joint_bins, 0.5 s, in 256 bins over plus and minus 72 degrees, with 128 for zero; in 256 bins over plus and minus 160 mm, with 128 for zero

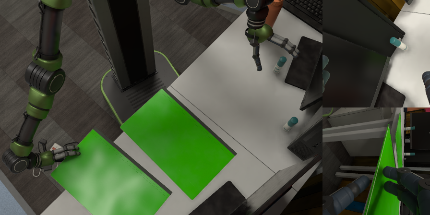R joints 62 28 34 20 -87 -145, 351 -473 -1, 21 92 -32, 7 31 95, 18, tips 0 -18 145, 12 18 146, -12 17 146. L joints 20 -7 134 21 -106 19, 517 319 278, 84 17 -51, -35 -54 -77, 126, tips 0 75 145, 12 -74 147, -12 -74 147. Torso joints 756. Camera 834 -304 1378, -32 16 -93, 51 86 -3

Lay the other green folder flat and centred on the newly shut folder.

128 128 128 128 128 128 5 128 134 128 128 123 128 128 123 128 128 128 128 128 128 128 255 128 128 128 128 128 128 128 128 128 128
